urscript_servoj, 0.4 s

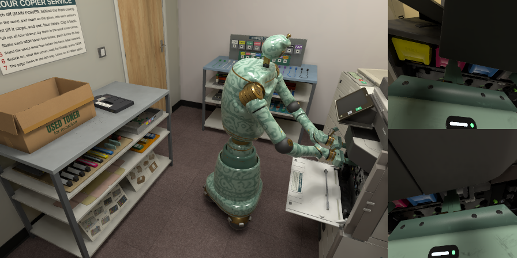R joints 54 14 -77 65 -32 -57 -58, 688 -76 774, 99 7 -14, 7 -100 0, 0. L joints 47 12 -66 67 -35 -61 -63, 678 92 774, 99 5 -14, 5 -100 0, 0. Torso joints 255. Base. Camera 366 -1445 1629, -40 77 -50, 89 46 0
servoj([0.9499, 0.2434, -1.3461, 1.1366, -0.5607, -0.9911, -1.0051]) # right
rq_move(255) # right
servoj([0.8287, 0.2074, -1.1533, 1.1735, -0.6058, -1.0658, -1.1048]) # left
rq_move(255) # left
set_torso([0.255])
set_base([0.000, 0.000, 0.0000])

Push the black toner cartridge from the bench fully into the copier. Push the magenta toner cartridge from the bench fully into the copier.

servoj([0.8356, 0.3492, -1.3192, 1.4064, -0.5111, -1.1501, -1.0635]) # right
servoj([0.7047, 0.2785, -1.1385, 1.4050, -0.5827, -1.2021, -1.1471]) # left
rq_move(253) # left
set_base([0.001, 0.000, 0.0005])
